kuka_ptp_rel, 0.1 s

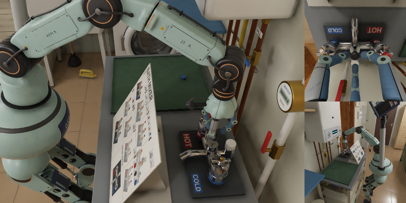R joints 19 45 64 3 64 -81, 582 -206 159, -1 0 -100, 49 87 0, 33, tips 0 -24 147, 21 12 147, -21 12 147. Torso joints 269. Base. Camera 349 -807 827, 4 75 -66, 100 -6 0

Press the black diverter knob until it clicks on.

PTP_REL {A1 0.00, A2 -0.11, A3 0.16, A4 0.00, A5 -0.08, A6 0.00}
